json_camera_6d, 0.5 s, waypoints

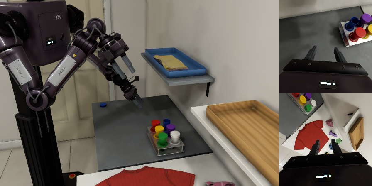R -47 -79 923, 56 82 15, 75 -42 -51, 40. L 7 68 1445, 62 74 27, -10 42 -90, 60. Base. Camera 797, -1 -91 -42
{"right": {"position": [-0.047, -0.079, 0.923], "rotation": [0.350, -0.394, 0.850, 0.753, -0.422, -0.506], "gripper": 0.040}, "left": {"position": [0.007, 0.068, 1.445], "rotation": [0.779, -0.531, -0.334, -0.101, 0.418, -0.903], "gripper": 0.060}, "base": [0.000, 0.000, 0.000]}

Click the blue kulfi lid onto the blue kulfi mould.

{"right": {"position": [-0.047, -0.079, 0.923], "rotation": [0.350, -0.395, 0.849, 0.752, -0.422, -0.506], "gripper": 0.040}, "left": {"position": [-0.109, 0.044, 1.582], "rotation": [0.701, -0.712, 0.051, 0.440, 0.374, -0.816], "gripper": 0.060}, "base": [0.000, 0.000, 0.000]}
